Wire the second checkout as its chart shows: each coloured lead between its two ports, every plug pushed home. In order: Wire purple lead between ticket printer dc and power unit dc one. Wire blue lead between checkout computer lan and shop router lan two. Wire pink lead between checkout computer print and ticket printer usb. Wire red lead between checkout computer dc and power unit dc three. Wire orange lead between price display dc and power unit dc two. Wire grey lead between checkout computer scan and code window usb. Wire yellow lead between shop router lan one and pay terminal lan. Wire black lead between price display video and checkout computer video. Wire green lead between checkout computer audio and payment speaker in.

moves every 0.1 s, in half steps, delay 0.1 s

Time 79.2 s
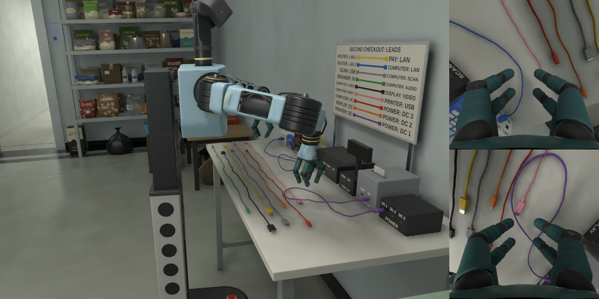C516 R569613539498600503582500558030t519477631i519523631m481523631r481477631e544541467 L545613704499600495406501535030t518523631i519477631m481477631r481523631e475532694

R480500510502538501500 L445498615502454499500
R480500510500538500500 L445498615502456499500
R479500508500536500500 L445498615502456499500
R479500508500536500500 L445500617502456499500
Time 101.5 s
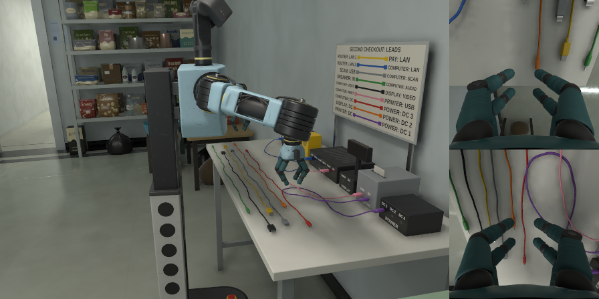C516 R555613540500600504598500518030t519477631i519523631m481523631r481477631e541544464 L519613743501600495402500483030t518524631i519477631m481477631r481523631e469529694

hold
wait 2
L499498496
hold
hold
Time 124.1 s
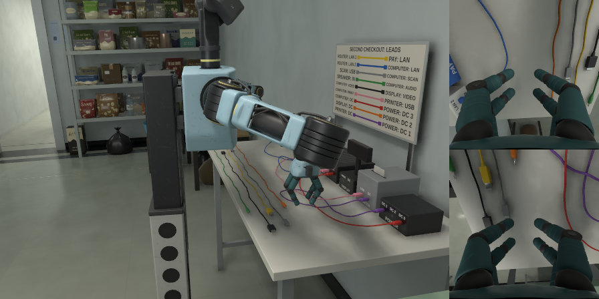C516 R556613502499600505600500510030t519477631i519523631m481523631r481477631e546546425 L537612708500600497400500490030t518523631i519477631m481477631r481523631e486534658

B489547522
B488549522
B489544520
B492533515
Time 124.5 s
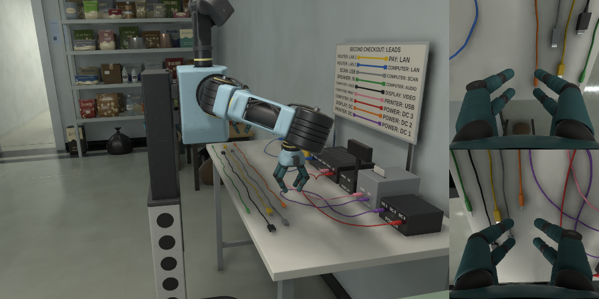C516 R550613528499600504599500516030t519477631i519523631m481523631r481477631e545546447 L518614732501600496401500484030t518523631i519477631m481477631r481523631e472534676

B496519509
hold
hold
hold
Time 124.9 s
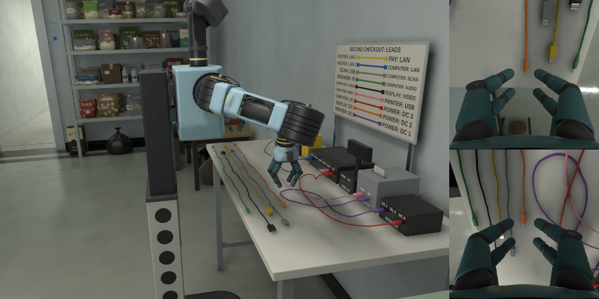C516 R548613536499600504598500518030t519477631i519523631m481523631r481477631e544546457 L512613739501600496402500482030t518523631i519477631m481477631r481523631e464534685

hold
hold
hold
hold
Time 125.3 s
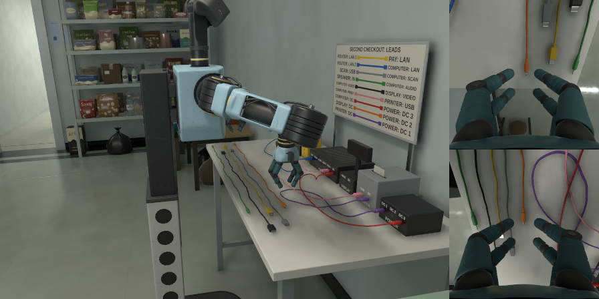C516 R548613536499600504598500518030t519477631i519523631m481523631r481477631e545546458 L512613739501600496402500482030t518523631i519477631m481477631r481523631e465534685

hold
R495536512t500501500 L498530478t500499500
R491570527t500508497i500487496m500487496r500513496 L497566461t500492498i500512497m500513497r500487497
R489592534t500503500i500497500m500497500r500503500 L496592457t500497500i500503500m500503500r500497500
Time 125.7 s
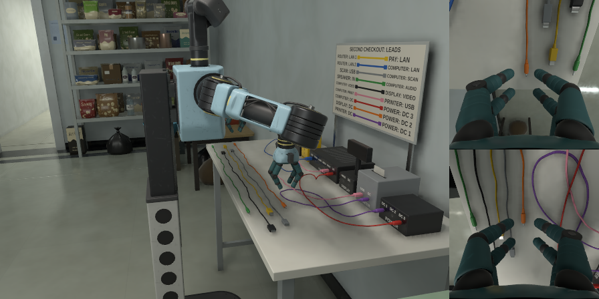C516 R548616536499600504598500518030t519477631i519523631m481523631r481477631e545547458 L512615737501600496402500482030t518523631i519477631m481477631r481523631e465534685

R489592528502502499500t500511496i500482494m500482494r500518494 L496592464t500488496i500518494m500518494r500482494
R492578515t500498501i500502501m500502501r500498501 L495576476t500502501i500497501m500497501r500503501
R495560505i500504501m500504501r500496501 L496556485
R496536501i500509503r500491503 L498532492
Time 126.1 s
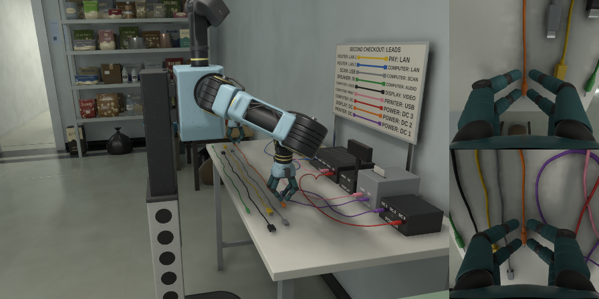C516 R547630541499600504598500517013t519484629i519513628m481513629r481487629e547555464 L512630732500600496402500482013t518516629i519487629m481487629r481513629e466537685

Rt500498501 L499514496
Li500498501
Rm500502501
Rm500502501
R499502498r500497501
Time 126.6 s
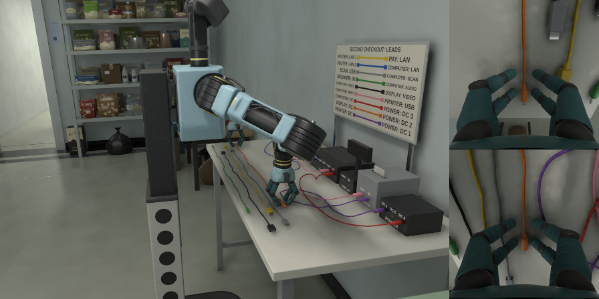C516 R547633541499600504598500517024t519480631i519520631m481519630r481482630e547557465 L512633732501600496402500482024t518520631i519480631m481481631r481520631e467539685

Rm500503501 Lm500499501
Rr500496501 L499502498m500498501r500501501
Rm500504502r500496502
hold
Rm500504502r500495502
hold
Rm500505501
Rr500495501 Lm500497501
Rt500504500i500495500m500497501r500502501 Lt500495500i500505500m500504500r500496500
Rm500496500r500504500 Lr500495500
Rt500504500m500495500 Lt500495500i500505500m500505500
Rt500504500i500495500m500494499r500506499 Lt500495500i500505500m500505500r500495500
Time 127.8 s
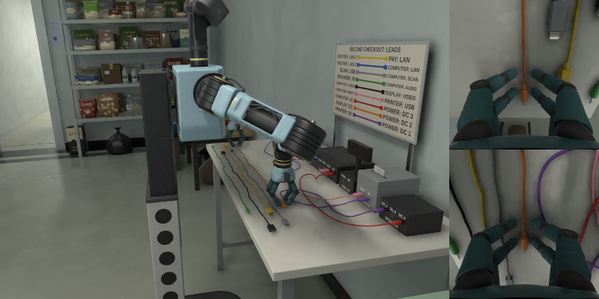C516 R547633541500600504598500517019t519483631i519518631m481519632r481481631e547557465 L512633732501600497402500482018t518517631i519482631m481482631r481518631e467539685

Rt500504500i500495500m500494500r500505500 Lt500495500i500505500m500505500r500495500
Rt500504500r500505500 Lt500495500i500505500m500505500r500495500
Rt500504500i500495500m500495500r500504500 Lt500495500i500505500m500505500r500495500
Rt500504500i500495500m500495500r500505500 Lt500495500i500505500m500505500r500495500
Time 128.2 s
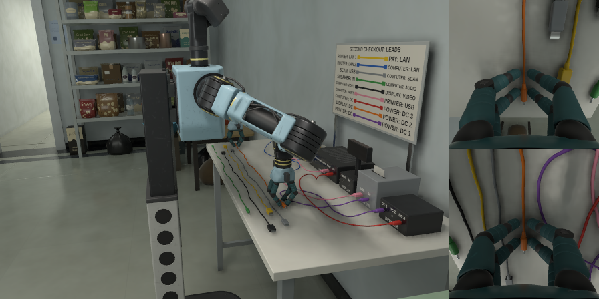C516 R547633541500600504598500517009t519487631i519512631m481514631r481486631e547557465 L512633732501600497402500482007t518511631i519488631m481486631r481513631e467539685

Rt500504500i500495500m500497500r500501500 Lt500495500i500505500m500500499r500501500
Rt500504500i500495500m500499500r500500499 Lt500496500i500505500m500500499r500501500
Rt500504500i500495500r500500499 Lt500495500i500506500
Rt500504500i500495500 Lt500494499i500507499
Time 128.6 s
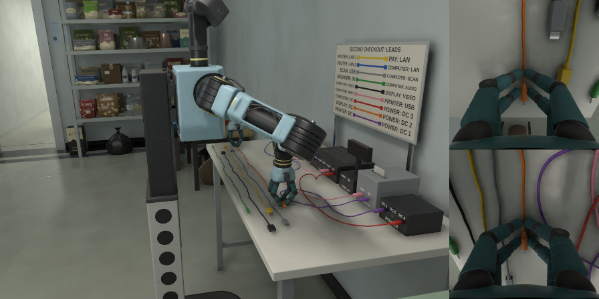C516 R547633541500600504598499517000t519492631i519508631m481513632r481487631e547557465 L512633732501600497402500482000t518507632i519491632m481487631r481513631e467539685

Rt500505500i500494500 Lt500493499i500508499
Rt500506499i500493499r500499500 Lt500491496i500512495m500509497r500491497
Rt500507499 Lt500479488i500530481m500527486r500472485
Rt500509496i500486494m500490496r500510497 Lt500469478i500543464m500540472r500459470
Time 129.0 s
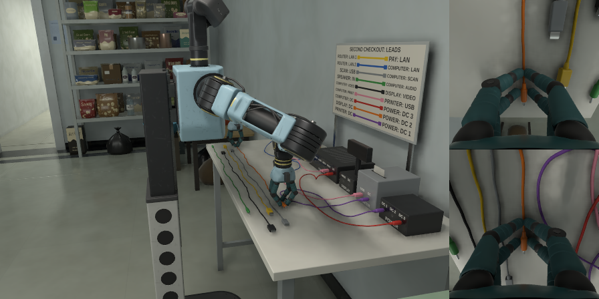C516 R547633541500600504598499517000t519493633i519507633m481513631r481486631e547557465 L512633732501600496402500482000t518506633i519492633m481487631r481513631e467539685

Rt500521488i500469480m500472485r500528486 Lt500467475i500546458m500542466r500457465
Rt500531478i500456463m500459470r500541471
Rt500533475i500454457m500457465r500542466 L497502497500500500500
Lt500469477
